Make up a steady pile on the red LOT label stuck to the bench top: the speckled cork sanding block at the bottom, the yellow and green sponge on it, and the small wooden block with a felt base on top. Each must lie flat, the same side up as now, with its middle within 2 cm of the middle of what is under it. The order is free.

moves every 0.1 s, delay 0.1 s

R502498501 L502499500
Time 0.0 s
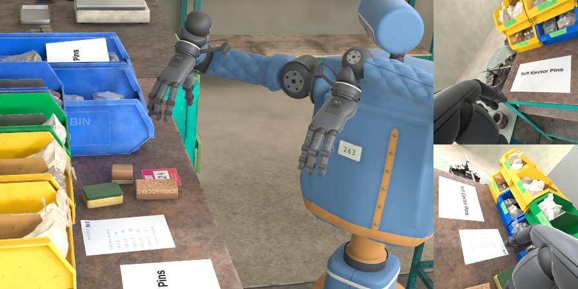C526 R488681671500600500446500416096t517487622i529606624m506607625r482607621e501676756 L569676604500600500554500584096t517513622i529394623m506393625r482393621e649636583

R501500501500503500500t500501500i500498501m500499500r500495500
R500504500500507500500t500509503i500495502m500497501
R499508500500512500500t500502501i500498501m500497500r500498500
R498510501500516500500t500508502i500498501m500498500r500499500
R497511501500518501500t500499500m500497500
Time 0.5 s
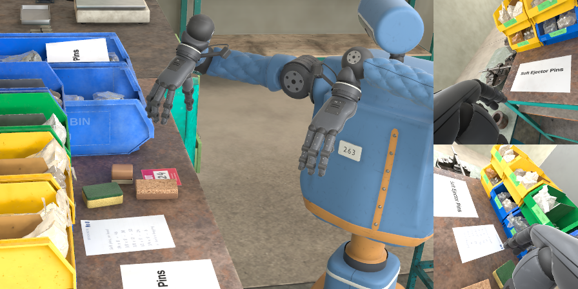C526 R487684671501600500435500424095t517492623i529602625m506604625r482603621e501676756 L569676604500600500554500584096t517513622i529394623m506393625r482393621e649636583

R497511501500518501500m500498500
R497511501500518500500
R497511501500519500500
R497512501500519500500
R497512501500518500500
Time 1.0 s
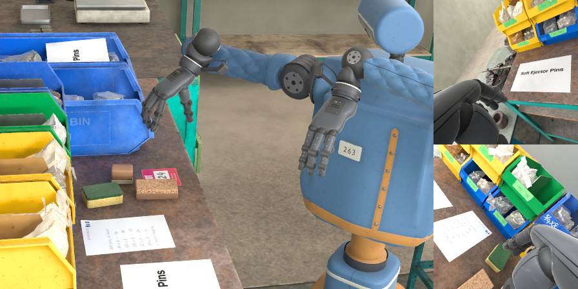C526 R484691672500600500413500451093t517491623i528601625m506602625r482602621e501674756 L569676604500600500554500584096t517513622i529394623m506393625r482393621e649636583

R497512501500518500500
R497511500500518501500
R497511500500518501500
R497511501500519500500
R497511501500519500500
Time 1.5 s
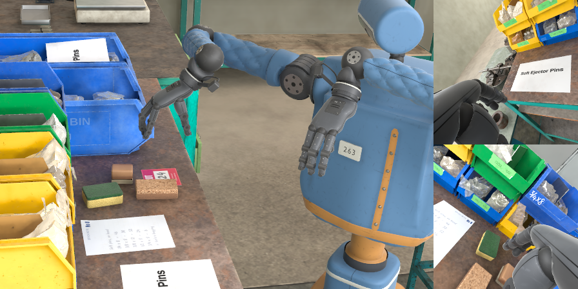C526 R482698672500600500401500484093t517491623i528601625m506602625r482602621e501662754 L569676604500600500554500584096t517513622i529394623m506393625r482393621e649636583

R497511501500518500500
R498511501500518500500e497480482
R498511501500519500500e496483480
R497512500500519500500e497481479
R497512500500518500500
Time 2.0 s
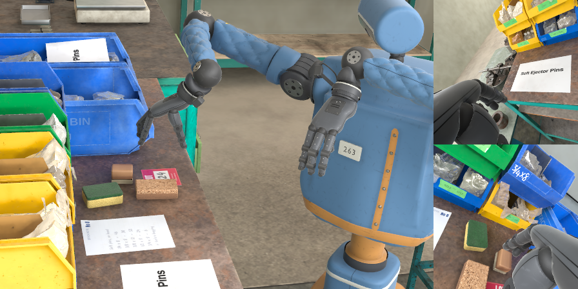C526 R479705672500600501402500520093t517491623i528601625m506602625r482602621e500649746 L569676604500600500554500584096t517513622i529394623m506393625r482393621e649636583

R497511501500518501500
R498511501499519501500
R498511501499519500500
R498511500500518500500
R498511500500518500500
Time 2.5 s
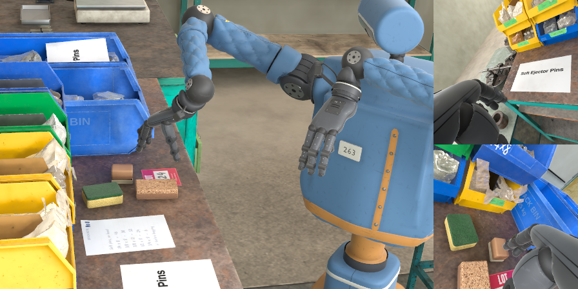C526 R477713672500600500415500553093t517491623i528601625m506602625r482602621e499642735 L569676604500600500554500584096t517513622i529394623m506393625r482393621e649636583

R498512501500518500500
R498512501500518500500
R498512501500518501500
R498511501500519501500
R499511500500519500500
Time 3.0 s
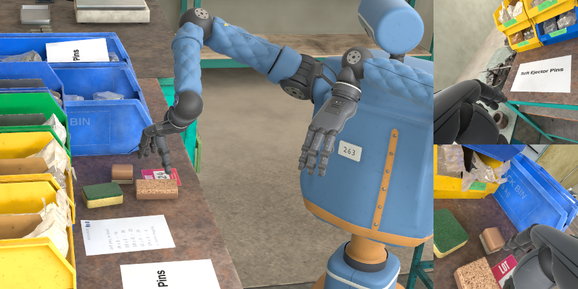C526 R475720672500600500438500579093t517491623i528601625m506602625r482602621e498641724 L569676604500600500554500584096t517513622i529394623m506393625r482393621e649636583

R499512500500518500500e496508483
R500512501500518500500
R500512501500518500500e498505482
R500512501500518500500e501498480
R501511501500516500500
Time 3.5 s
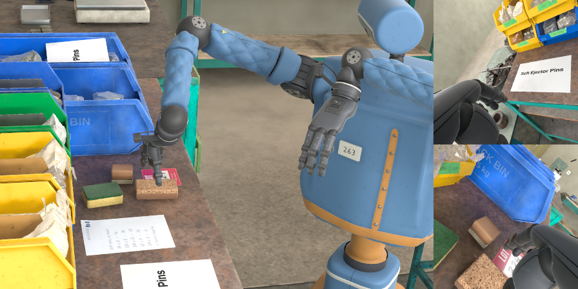C526 R474728672500600500469500595093t517491623i528601625m506602625r482602621e496644715 L569676604500600500554500584096t517513622i529394623m506393625r482393621e649636583

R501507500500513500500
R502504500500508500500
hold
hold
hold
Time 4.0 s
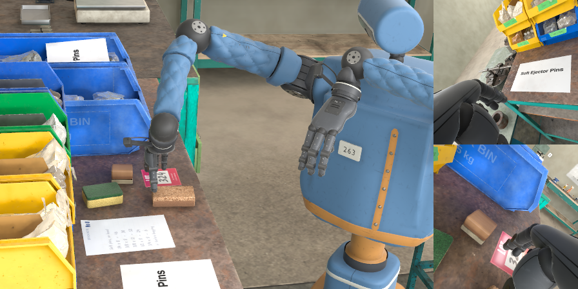C526 R474731672500600501485500599093t517491623i528601625m506602625r482602621e496645710 L569676604500600500554500584096t517513622i529394623m506393625r482393621e649636583

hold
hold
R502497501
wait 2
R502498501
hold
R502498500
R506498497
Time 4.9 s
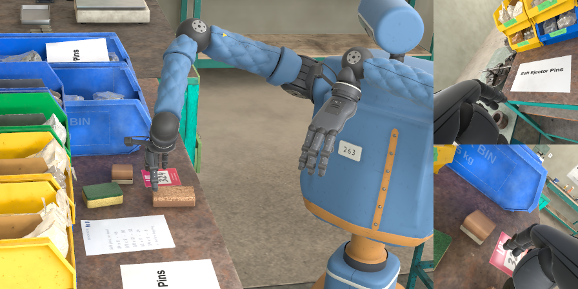C526 R474731672500600501485500599093t517491623i528601625m506602625r482602621e496644711 L569676604500600500554500584096t517513622i529394623m506393625r482393621e649636583

R512497492500501500500
R521498486
R526499482500501500500
R523500484
R515500489500501500500
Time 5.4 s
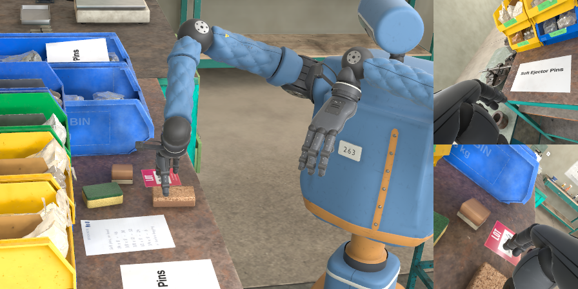C526 R483731666500600501486500599093t517491623i528601625m506602625r482602621e498643705 L569676604500600500554500584096t517513622i529394623m506393625r482393621e649636583

R508500496
R503499499
hold
hold
R502506500t500503501i500499500m500498500r500498500
R503514500t500509500i499494499m500492499r501492500
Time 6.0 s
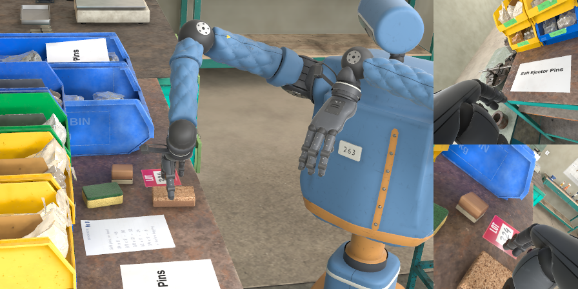C526 R486731664501600501487499599093t517491623i528601625m506602625r482602621e498643702 L569676604500600500554500584096t517513622i529394623m506393625r482393621e649636583

R502518500t500512500i499491499m500489500r501488500
R502516500t500510500m500488500r501489500
R502509500t500509499i499493499m500488500r501489500
Rt500511500i499489500m500488500r501489500
Rt500503500i500498500m500500499r500495500
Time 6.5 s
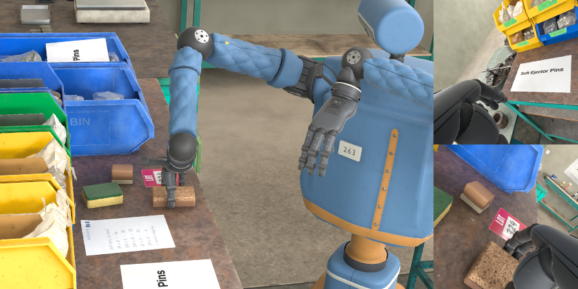C526 R486739663501600501487499599067t517505624i527590625m506588625r484588621e498647699 L569676604500600500554500584096t517513622i529394623m506393625r482393621e649636583

Rt500506500i500497500m500501500r500497500
Rt500510500i500498500m500499500r500499500
Ri500496500m500498500
R501498501t500509500i500495500m500497500
R500493504t500509499i500494500m500497500e499500505
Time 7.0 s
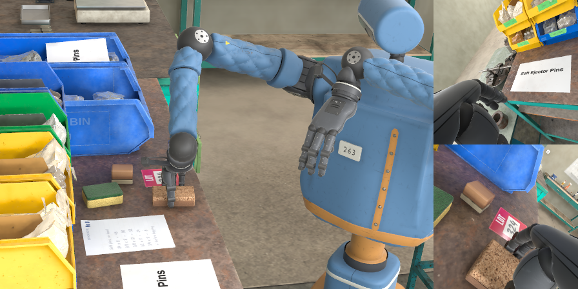C526 R486739663501600501487499599058t517510624i527585625m506585624r484584621e498647699 L569676604500600500554500584096t517513622i529394623m506393625r482393621e649636583

R499487509e498498513
R495482520
R491480532
R489485542
R488493546
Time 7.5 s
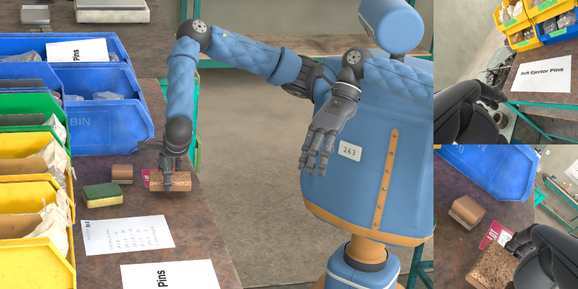C526 R482732674500600500487500599058t517510623i527584625m506584625r484584621e497644710 L569676604500600500554500584096t517513622i529394623m506393625r482393621e649636583

R488500546
R489503541
R493507527
R497509514500500501500
R500505505
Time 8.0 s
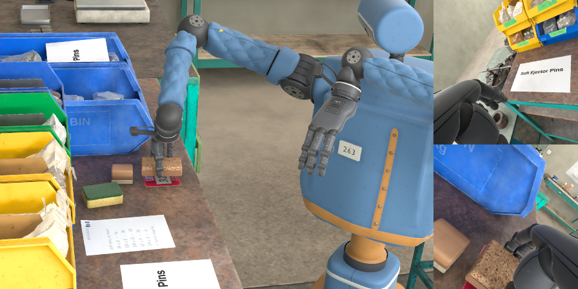C526 R476735694501600500487500599058t517510623i527584625m506584625r484584621e496648732 L569676604500600500554500584096t517513622i529394623m506393625r482393621e649636583

hold
hold
R501502501
R501505500
R501507500
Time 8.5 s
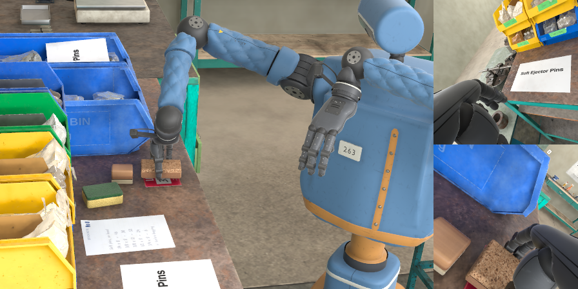C526 R476737694500600500487500599058t517510623i527584625m506584625r484584621e496649733 L569676604500600500554500584096t517513622i529394623m506393625r482393621e649636583

R501506499
R501503500
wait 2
Rt500505500i500498500m500499500r500499500
R501497500t500501500i500500501m500499500r500499500
Rt500499500i500501500m500501500r500501500
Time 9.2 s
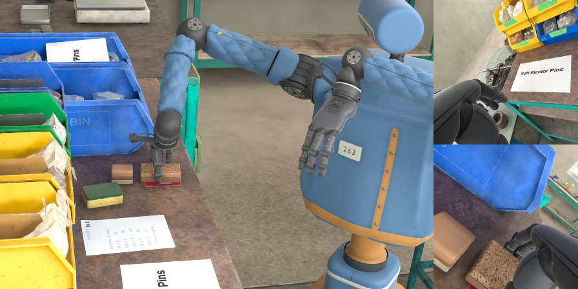C526 R476739694500600500487500599058t517510623i527584625m506584625r484584621e495650731 L569676604500600500554500584096t517513622i529394623m506393625r482393621e649636583

Rt500498500i500502500m500502500r500502500
R502498501t500498500m500503500r500503500
R502497501t500497500i500503500m500503500r500503500
R502491501t500492500i501508500m500508500r499508500e500502502
R500484499t500487500i501513500m500513500r499512500
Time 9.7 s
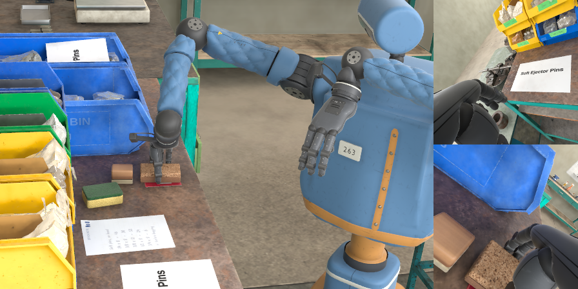C526 R475739694500600500487500599064t517507623i527587625m506587625r484587621e496650731 L569676604500600500554500584096t517513622i529394623m506393625r482393621e649636583

R494474493500499501500t500486499m500514500r499512499
R486468486500498502500r499510499
R478475477499495504500i500504500
R470487470499492506500t500498500r500503500
R467494467499490507500
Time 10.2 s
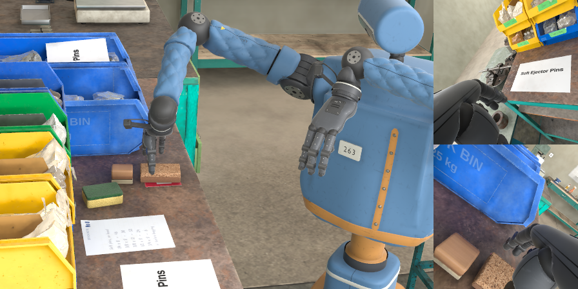C526 R469727688497600499483501599094t517491623i529601625m506603625r482602621e497645729 L569676604500600500554500584096t517513622i529394623m506393625r482393621e649636583

R466496466498490508500
R466496466497490508500
R467497467498490508500e499506468
R468499468498493507500
R470503471498496505500
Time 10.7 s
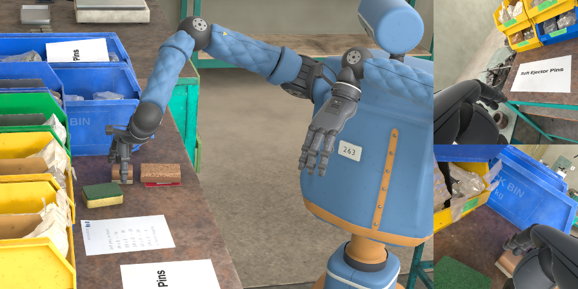C526 R450725669485599495465500594095t517490623i529601625m506603625r482603621e497644710 L569676604500600500554500584096t517513622i529394623m506393625r482393621e649636583

R480507480
R491509491500499501500
R498506498
hold
hold
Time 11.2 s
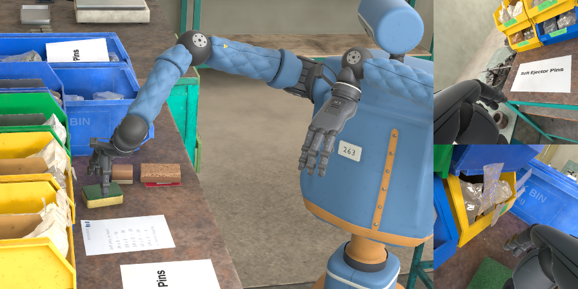C526 R440729659481598493462499592095t517490623i529601625m506603625r482603621e497649699 L569676604500600500554500584096t517513622i529394623m506393625r482393621e649636583

hold
R502507501t500504501i500499500m500498500r500497500
R502516501t500510501i499493500m500492500r501491500
R501520501t500514501i499491500m500489500r501487500
R501518501t500511500i499493499m500489500r501487500
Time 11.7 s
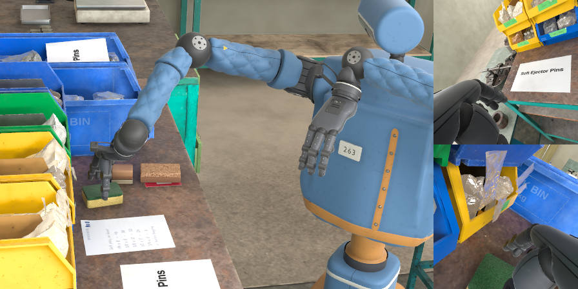C526 R441733659481598493462499592088t517495624i528598626m506600625r483599621e497651698 L569676604500600500554500584096t517513622i529394623m506393625r482393621e649636583

R502511501t500509500i499494499m500488500r501489500
Rt500502499i499492499m500495500r500495500
Rt500503500i500497500m500495500r500497500
Rt500503500i500496500m500497500
Ri500499500m500498500r500495500
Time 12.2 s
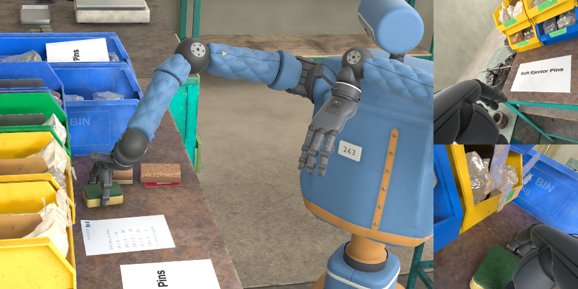C526 R440739659481598493462499592064t517506624i527586625m506586625r484585621e496654696 L569676604500600500554500584096t517513622i529394623m506393625r482393621e649636583

Rt500506500i500497500m500498500
Rt500506500i500497500
Rt500506500m500498500r500497500
Rt500506500i500497500m500497500r500497500
R502497501i500496500r500496500
R503492502
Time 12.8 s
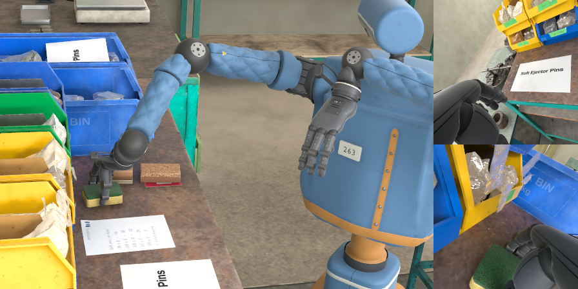C526 R440739659481598493462499592057t517510624i527584625m506583625r484581621e496653696 L569676604500600500554500584096t517513622i529394623m506393625r482393621e649636583

R506484504t500504500i500498500r500496500
R512474510t500503500e500486518
R518467516500501500500t499502500
R526470524500504500500
R532478529500507500500t499501500
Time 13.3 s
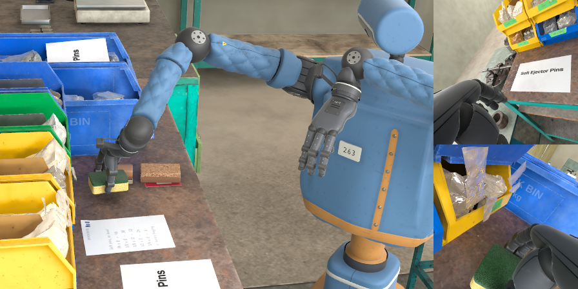C526 R445729663481598493462500593055t517510624i527582625m506582625r485578621e496647705 L569676604500600500554500584096t517513622i529394623m506393625r482393621e649636583

R536488532500510500500i500500499
R537495533500512500500
R537498534500512499500e501501531
R537499534501511499500i500499500e501505532
R536502533501510500500e501509530
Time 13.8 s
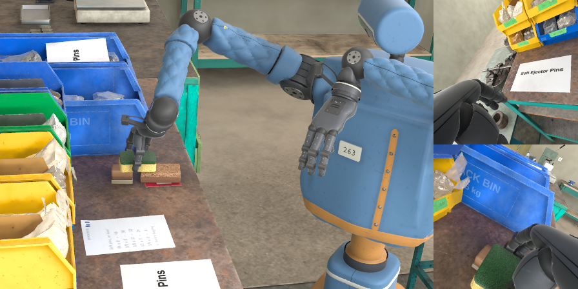C526 R462723681479598495479500598057t517509624i527583624m506582625r485578621e497642724 L569676604500600500554500584096t517513622i529394623m506393625r482393621e649636583

R533505530501508500500
R523508521
R512509511t500503499
R505506504
hold
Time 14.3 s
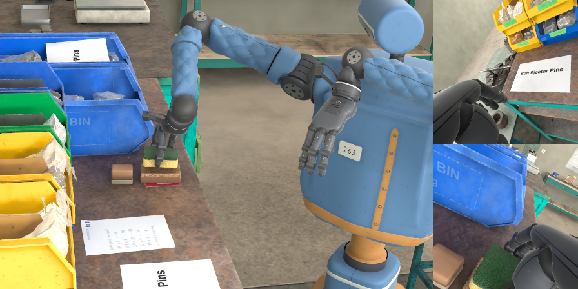C526 R476727694479598498490500599057t517509624i527583624m506582625r485578621e498646736 L569676604500600500554500584096t517513622i529394623m506393625r482393621e649636583

Rt500503500
Rr500498500
hold
R501502501
R501506501
R501507502
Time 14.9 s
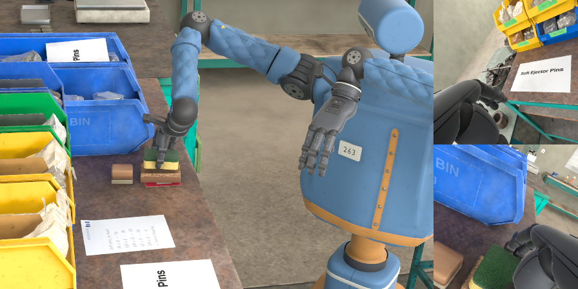C526 R476729694479598498490499599057t517509623i527583624m506582625r485578621e497647736 L569676604500600500554500584096t517513622i529394623m506393625r482393621e649636583

R502506501
R502503501
Rt500502500
hold
hold
Rt500501501i500500501m500500499r500499500
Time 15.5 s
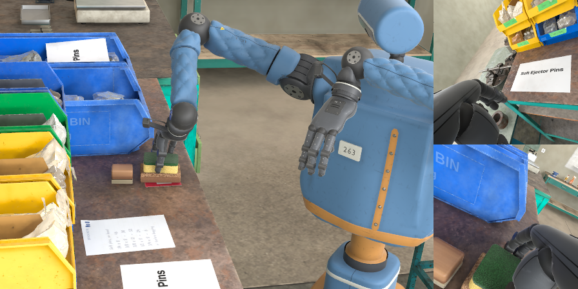C526 R476731694479598498490499599057t517508623i527583624m506582625r485578621e497648735 L569676604500600500554500584096t517513622i529394623m506393625r482393621e649636583

Rt500497501i500505501m500506500r499507500
Rt500492500i501510500m500511500r499514500
Rt500492500i501511500m500512500r499516500
hold
R502497500
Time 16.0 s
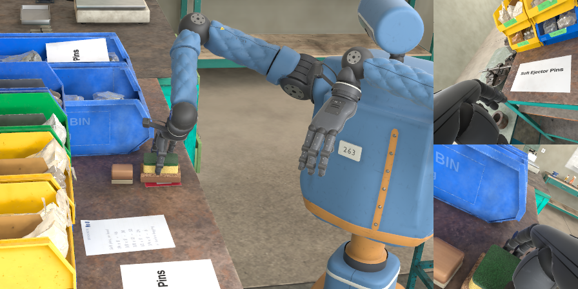C526 R476731694479598498490499599077t517500624i528594625m506593625r483593622e497648735 L569676604500600500554500584096t517513622i529394623m506393625r482393621e649636583

R502491500
R500483500
R492474499500501497500
R481469497500501494500e505482494
R466480493501500491500e501484480
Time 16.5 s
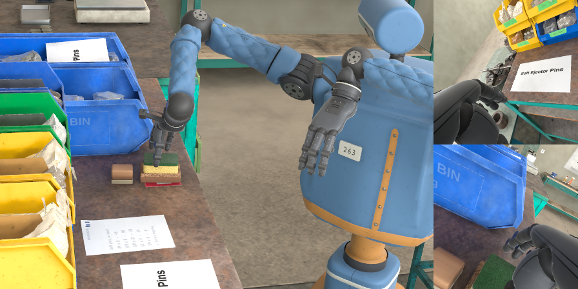C526 R473723694483598498490500600080t517498624i528595625m506595625r483595621e498646737 L569676604500600500554500584096t517513622i529394623m506393625r482393621e649636583

R456496490501500489500e495495468
R454508490501500490500 L501499500
R459512491500500492500
R475513495
R490512498
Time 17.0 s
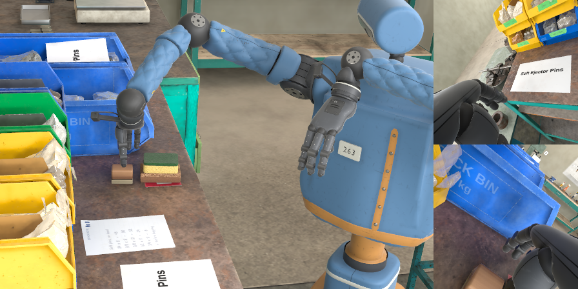C526 R451724688500600500491500600080t517498624i528595625m506595625r483595621e496644722 L569676604500600500554500584096t517513622i529394623m506393625r482393621e649636583

R498507500
R501502501
R501499501500500500500
hold
hold
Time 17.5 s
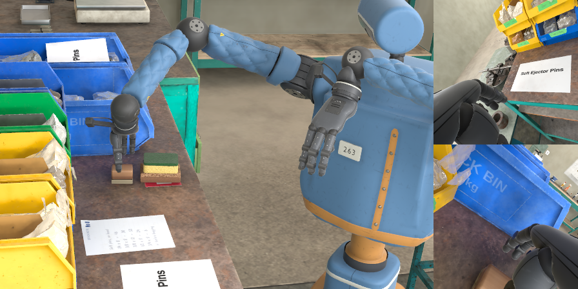C526 R450727688500600500491500600080t517498624i528595625m506595625r483595621e496646718 L569675604500600500554500584096t517513622i529394623m506393625r482393621e649636583

R502508500t500501500i500499500m500497500r500498500
R502517501500501500500t500507500i499493500m500492500r501493500
R502521501t500511500i499489500m500488500r501489500
R502519500500501501500t500510500i499490500m500488500r501489500
R502511500500501501500t500509500i499490500m500488500r501489500
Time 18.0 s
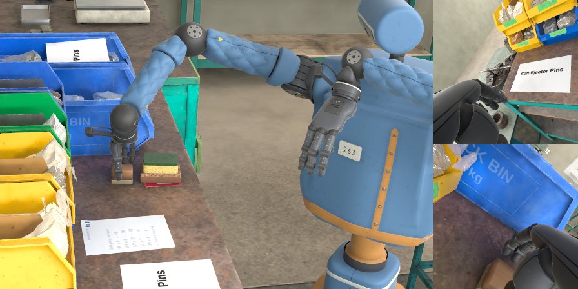C526 R450735688501600500492500600063t517506624i527587625m506585625r484587621e495649716 L569676604500600500554500584096t517513622i529394623m506393625r482393621e649636583

Rt500509500i499489500m500488500r501489500
Rt500509500i499489500m500489500r501488500
Rt500509500m500495500r500494499
Rt500497500i499494500m500500499r500495499
Rt500502499i500498499m500499499r500499500
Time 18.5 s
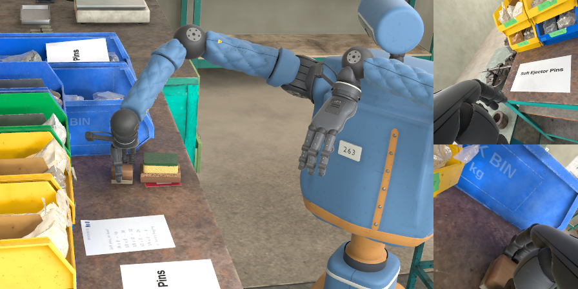C526 R450737688500600500492500600041t517516624i526573625m506573625r485573621e494650715 L569675604500600500554500584096t517513622i529394623m506393625r482393621e649636583

Rt500506499i500497499m500497499
Rt500511499
R502497500t500511499i500495500m500496500r500499500
R502492501i500495499m500495499r500498499
R503485501i500494499
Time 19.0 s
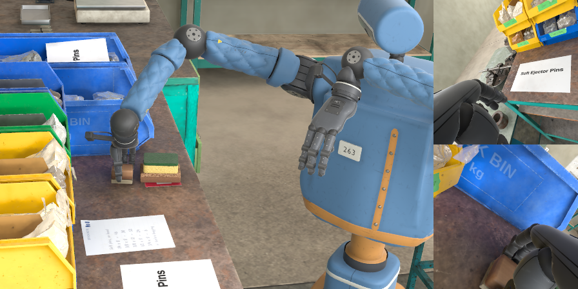C526 R450737688500600500492500600039t517516624i526572625m506572625r485572621e494650715 L569676604500600500554500584096t517513622i529394623m506393625r482393621e649636583

R505473501
R508462502r500499500
R514457503500501500500e506485517
R522460504
R532471506e509483519
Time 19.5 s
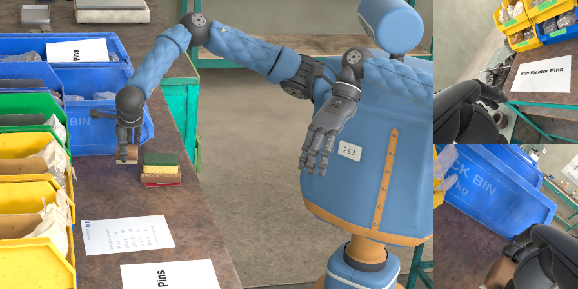C526 R454720689500600500493500600039t517516624i526571625m506571624r485572621e497643722 L569676604500600500554500584096t517513622i529394623m506393625r482393621e649636583

R540482509500501500500e510482517
R543494509e509486515
R540502509501501499500e508487507
R527508506501501499500e504492500
R514509503
